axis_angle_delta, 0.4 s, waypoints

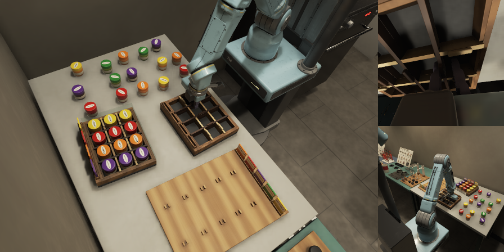R 483 105 35, 0 0 -100, -1 -100 0, 19. Base. Camera 914 581 861, -36 -41 -84, -83 55 9

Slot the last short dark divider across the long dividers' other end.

position: 0.0 0.2 1.3; rotation: -0.31 0.55 -0.77 0.1
base: 0.0 0.0 0.0
